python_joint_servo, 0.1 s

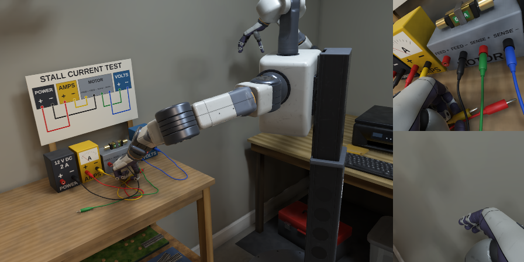R joints -48 82 104 120 99 -106 23, 326 -446 371, 0 0 -100, 100 0 0, 96, tips 15 -12 123, 21 106 124, 4 106 125, -13 107 122, -28 104 102. L joints 91 68 -117 106 46 -41 72, 556 344 -4, 2 -10 -100, -99 -13 0, 2, tips 18 -33 106, 18 -57 108, 6 -43 74, -10 -40 66, -22 -39 59. Torso joints 691. Base. Camera -215 1257 614, 43 -83 -35, -90 -44 -6
right.servo_j([-0.842, 1.439, 1.812, 2.090, 1.726, -1.855, 0.408])
right.gripper.move(0.096)
right.move_thumb(0.015, -0.012, 0.123)
right.move_index(0.021, 0.106, 0.124)
right.move_middle(0.004, 0.106, 0.125)
right.move_ring(-0.013, 0.107, 0.122)
right.move_little(-0.028, 0.104, 0.102)
left.servo_j([1.584, 1.191, -2.035, 1.858, 0.796, -0.711, 1.264])
left.gripper.move(0.002)
left.move_thumb(0.018, -0.033, 0.106)
left.move_index(0.018, -0.057, 0.108)
left.move_middle(0.006, -0.043, 0.074)
left.move_ring(-0.010, -0.040, 0.066)
left.move_little(-0.022, -0.039, 0.059)
torso.move(0.691)
base.move(0.000, 0.000, 0.000)

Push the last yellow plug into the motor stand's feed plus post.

right.servo_j([-0.843, 1.441, 1.811, 2.089, 1.725, -1.854, 0.409])
left.servo_j([1.578, 1.188, -2.038, 1.853, 0.794, -0.709, 1.266])
left.gripper.move(0.000)
left.move_thumb(0.018, -0.035, 0.105)
left.move_index(0.019, -0.053, 0.106)
left.move_middle(0.006, -0.043, 0.073)
left.move_little(-0.021, -0.039, 0.059)
